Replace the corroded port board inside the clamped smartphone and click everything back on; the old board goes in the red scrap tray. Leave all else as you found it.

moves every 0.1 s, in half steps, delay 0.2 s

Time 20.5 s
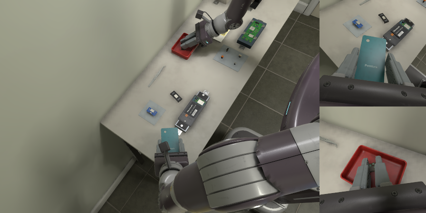C565 R513705417421561501502500600015e574602404 L498686303497564577600501503057e522583263

hold
R503504500
hold
R503504500500500497510
R503504500500500497507
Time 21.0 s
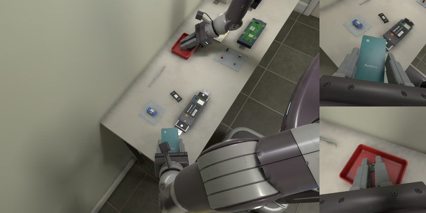C565 R513705417421561501502500600015e574603405 L498686303497564577600500503057e522583263

hold
R503502500500500500500
R503500500
R503490500
R502474497
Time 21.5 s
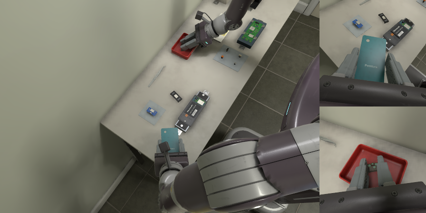C565 R513705417421561501502500600022e574603405 L498686303497564577600501503057e522583263

R497446490
R493430477500496500505
R480442451500486500500
R469466430500474500504
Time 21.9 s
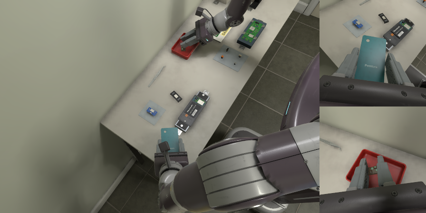C565 R512696415421562501501500600027e574593402 L498686303497564577600500503057e522583263

R463486417500468500500
R461494413500464500505
R464498410501462498500
R465500412501462498505
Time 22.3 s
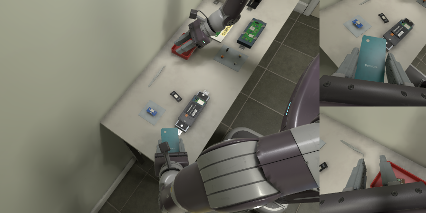C565 R504692398423562485480499598036e570590395 L498686303497564577600500503057e522583263

R465500412498464499500
R467500413498464499505
R467500413500462500500
R467500413500462500504
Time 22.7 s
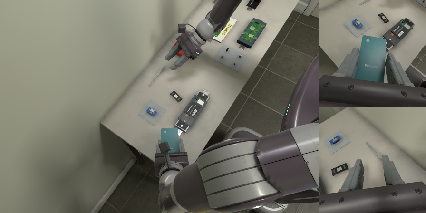C565 R497692380431563465455499589046e564592388 L498686303497564577600501503057e522583263

R468500414500462500500
R468500414500464500506
R465502412500464500500
R467506410501466498500
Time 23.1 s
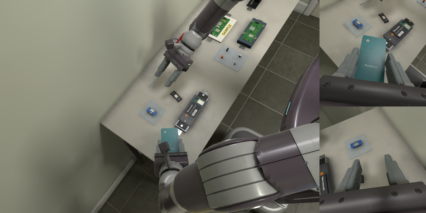C565 R489692361443564448432499574056e558597380 L498686303497564577600501503057e522583263

R467516416500476497500
R470522425500484500500
R478520447
R486514469499498502500
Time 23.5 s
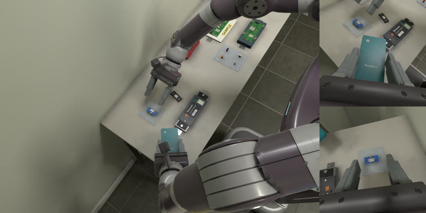C565 R481696343455565439420500560056e554607371 L498686303497564577600500503057e522583263

R494506488
hold
R502498501
hold
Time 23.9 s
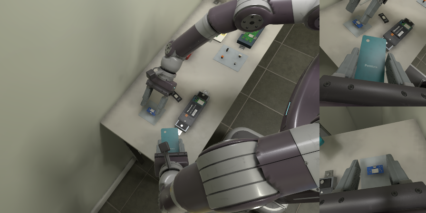C565 R479698339455564438419500559056e553611368 L498686303497564577600500503057e522583263

R503500500500500500481
R503506500
R504514501500500500474
R504520501
R503520502499502502500
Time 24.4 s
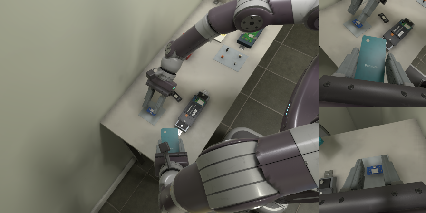C565 R479699339455565438419500559026e553613368 L498686303497564577600500503057e522583263

R503518500
R503512500
R503506500
hold
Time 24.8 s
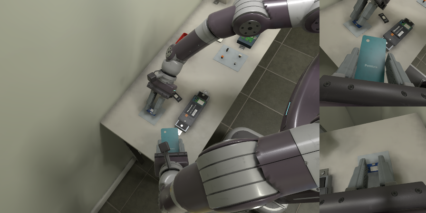C565 R479704339454564438420500559025e554617368 L498686303497564577600500503057e522583263

hold
R504504501501500498475
hold
hold
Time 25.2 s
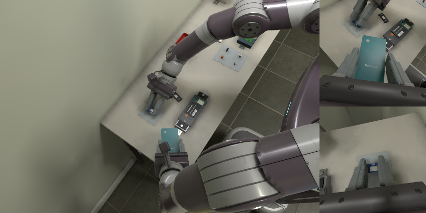C565 R479704339454564438420500559025e554617368 L498686303497564577600500503057e522583263

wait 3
R504492501
R507478501
R519458495
R537448489
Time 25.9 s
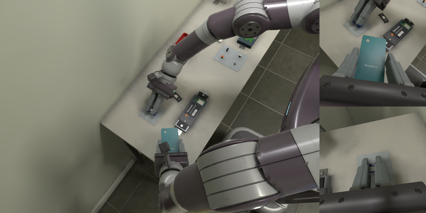C565 R479703339454564438420500560015e554614368 L498686303497564577600500503057e522583263

R565458480
R589478471
R603490467
R603496467
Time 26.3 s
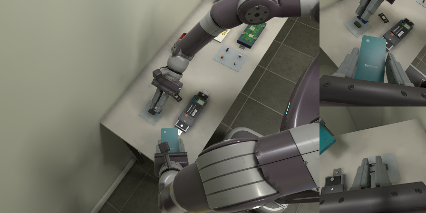C565 R489695336454564439420500560015e555598366 L498686303497564577600500503057e522583263

R589506471499498502500
R569516478
R541522487
R519522495
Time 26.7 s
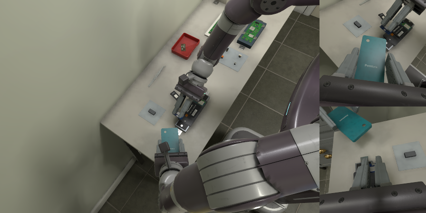C565 R508695329454564439420499559015e559593363 L498686303497564577600500503057e522583263

R508514499
hold
hold
hold
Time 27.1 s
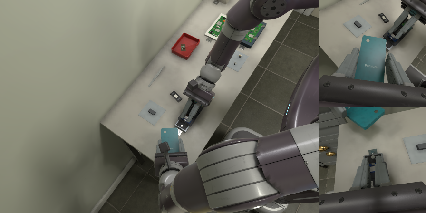C565 R512699328454564438419500559015e558595363 L498686303497564577600500503057e522583263

R502504501508500493500
R502512501513500490500
R502512501511500493500
R503508500
R502504497
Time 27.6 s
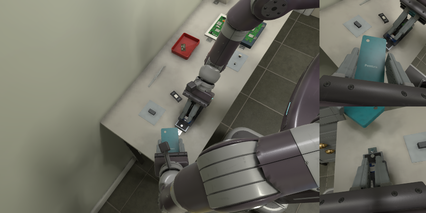C565 R512701328457569442419500559015e558594361 L498686303497564577600500503057e522583263

R501502496
R501504496495500503500
R501506498489500507500
R503510500491500508500
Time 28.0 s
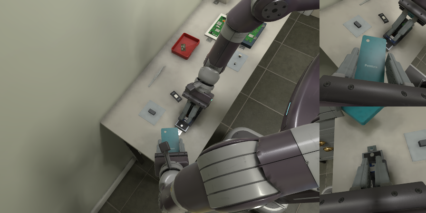C565 R512701328458570442419500559015e558595361 L498686303497564577600501503057e522583263

R503512500495500503500
R503514500499500502500
hold
hold
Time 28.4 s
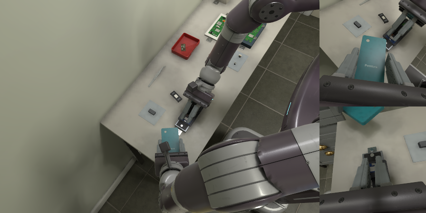C565 R512702328454564438419500559015e558598363 L498686303497564577600501503057e522583263

R503514500502500497510
R503514500502500497509
hold
L502498501
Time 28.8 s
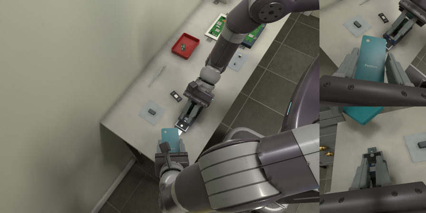C565 R511702328454563438419499559025e558598363 L498686303497564577600501503057e522584263

R506510499
R506500499
R505484504501502498506
R494464523500504500500
